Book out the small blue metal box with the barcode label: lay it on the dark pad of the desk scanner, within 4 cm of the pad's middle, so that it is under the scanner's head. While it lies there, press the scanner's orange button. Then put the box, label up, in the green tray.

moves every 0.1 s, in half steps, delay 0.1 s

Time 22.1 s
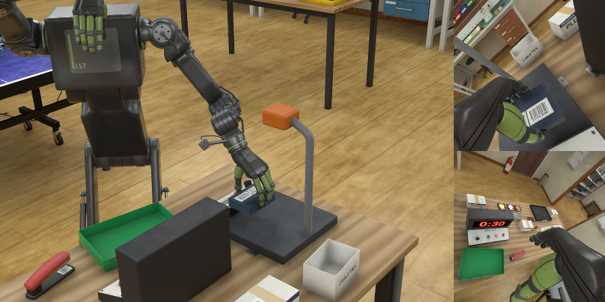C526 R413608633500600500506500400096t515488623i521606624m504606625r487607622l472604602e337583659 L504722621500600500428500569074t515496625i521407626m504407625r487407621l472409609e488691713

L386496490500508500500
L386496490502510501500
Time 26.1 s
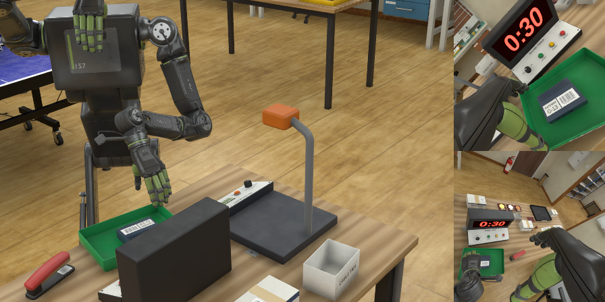C526 R413608633500600500506500400096t515488623i521606624m504606625r487607622l472604602e337583660 L433720626500600500442500582096t515513623i521394624m504393625r487393621l472395602e464700702

L502496510501500498500
L498498504
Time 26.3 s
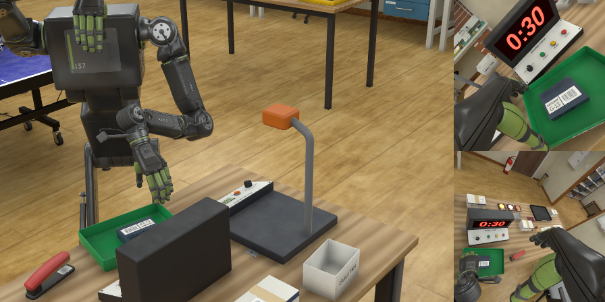C526 R413608633500600500506500400096t515488623i521606624m504606625r487607622l472604602e337583659 L434719628500600500442500582096t515513623i521394624m504393625r487393621l472395602e465700703

hold
hold
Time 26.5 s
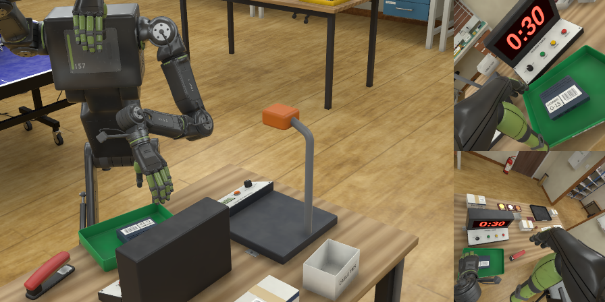C526 R413608633500600500506500400096t515488623i521606624m504606625r487607622l472604602e337583659 L434719628500600500442500582096t515513623i521394624m504393625r487393621l472395602e465701703

hold
hold
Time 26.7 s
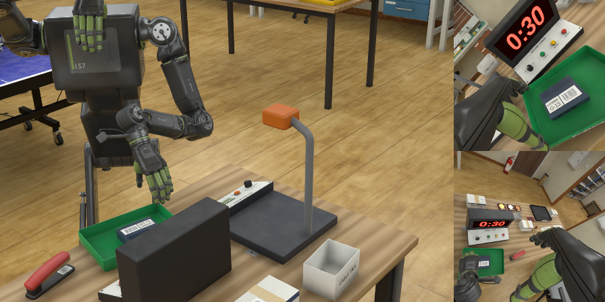C526 R413608633500600500506500400096t515488623i521606624m504606625r487607622l472604602e337583659 L434719628500600500442500582096t515513623i521394624m504393625r487393621l472395602e465701703

hold
hold
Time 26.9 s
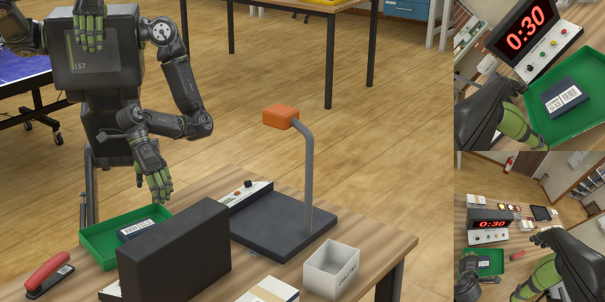C526 R413608633500600500506500400096t515488623i521606624m504606625r487607622l472604602e337583659 L434719628500600500442500582096t515513623i521394624m504393625r487393621l472395602e465701703

hold
hold
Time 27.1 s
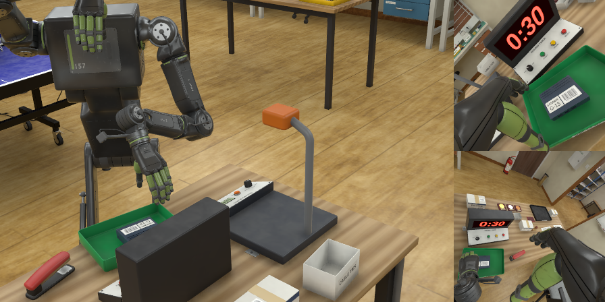C526 R413608633500600500506500400096t515488623i521606624m504606625r487607622l472604602e337583659 L434719628500600500442500582096t515513623i521394624m504393625r487393621l472395602e465701703

done
